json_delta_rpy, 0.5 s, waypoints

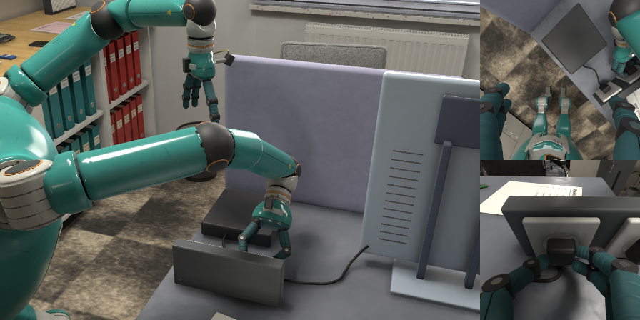R 513 -302 52, -59 -56 -57, -72 69 6, 29, tips 0 -22 145, 12 25 146, -12 23 146. L 500 -34 312, 0 0 -100, 0 -100 0, 126, tips 0 75 145, 12 -74 147, -12 -74 147. Camera 58 -1089 768, 41 79 -45, 89 -45 1

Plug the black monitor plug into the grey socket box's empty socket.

{"right": {"position": {"x": -4.6, "y": -4.5, "z": -2.0}, "rotation": {"roll": -0.7, "pitch": 0.8, "yaw": -0.3}, "grip": 0.12, "thumb": {"thumb_x": 0.0, "thumb_y": 31.1, "thumb_z": -15.9}, "index": {"index_x": 0.0, "index_y": -25.9, "index_z": -8.9}, "middle": {"middle_x": 0.0, "middle_y": -26.8, "middle_z": -10.6}}, "left": {"position": {"x": -1.8, "y": -1.8, "z": 0.8}, "rotation": {"roll": 0.1, "pitch": -0.1, "yaw": 0.0}}}
